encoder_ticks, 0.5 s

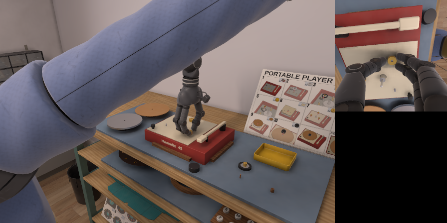R joints 126 34 -125 114 -67 22 -6, 701 -185 90, -1 1 -100, -99 16 1, 23, tips 0 -24 176, 15 22 178, -15 22 178. Torso joints 566. Base. Camera 29 -657 506, 69 61 -39, 65 -76 -3
3483,2440,631,3348,1289,2295,1985,23,0,-24,176,15,22,178,-15,22,178,566,0,0,2048

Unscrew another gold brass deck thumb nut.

3454,2457,676,3348,1249,2280,2609,23,0,-23,176,15,21,178,-15,22,178,564,0,0,2048
